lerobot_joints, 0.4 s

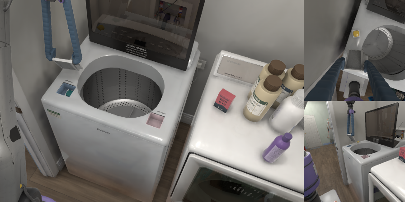R joints -11 31 87 1 71 5, 689 136 144, -15 -1 -99, 10 -100 0, 81. Torso joints 100. Camera -91 -329 985, 61 5 -79, 20 -98 9
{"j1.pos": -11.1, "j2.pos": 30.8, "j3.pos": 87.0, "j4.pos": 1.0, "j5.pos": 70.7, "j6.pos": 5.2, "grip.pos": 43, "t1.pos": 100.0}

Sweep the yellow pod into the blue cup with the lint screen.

{"j1.pos": -10.4, "j2.pos": 39.8, "j3.pos": 68.7, "j4.pos": 0.4, "j5.pos": 79.7, "j6.pos": 3.6, "grip.pos": 38, "t1.pos": 100.0}
